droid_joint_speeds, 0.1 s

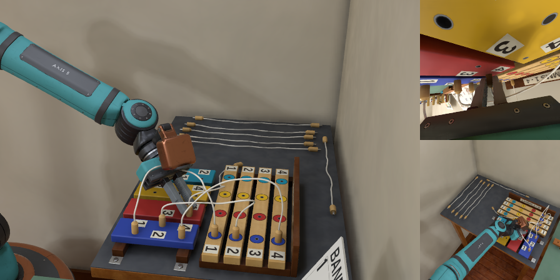R joints 40 -7 126 -66 34 88, 459 -479 56, 14 -79 -60, 98 18 0, 13. Base. Camera 45 -1278 642, 46 78 -43, 86 -51 0

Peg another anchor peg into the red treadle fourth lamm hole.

[0.00, -0.04, -0.06, 0.13, 0.05, -0.15, 1.00, 0.000, 0.000, 0.00]
